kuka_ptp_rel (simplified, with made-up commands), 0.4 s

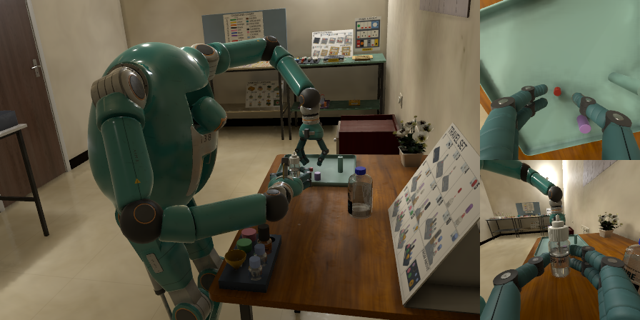R joints 31 42 -39 98 134 -46 -1, 393 -9 138, 1 100 -6, 100 -1 -1, 24, tips 0 -21 145, 12 20 146, -12 21 146. L joints 74 82 -90 113 80 -59 -146, 387 346 43, 1 0 -100, 96 -28 1, 37, tips 0 27 145, 12 -26 147, -12 -27 146. Torso joints 472. Base. Camera 627 -1092 587, -32 88 -34, 95 31 -8

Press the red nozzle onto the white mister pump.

R: GRIP(9.7)
L: PTP_REL {A1 -0.86, A2 -0.68, A3 -0.24, A4 -0.47, A5 -0.95, A6 0.75, A7 0.43}
L: GRIP(28.6)
L: SET_thumb({thumb_x 0.0, thumb_y -4.2, thumb_z 0.1})
L: SET_index({index_x 0.0, index_y 5.6, index_z -0.1})
L: SET_middle({middle_x 0.0, middle_y 5.2, middle_z 0.5})
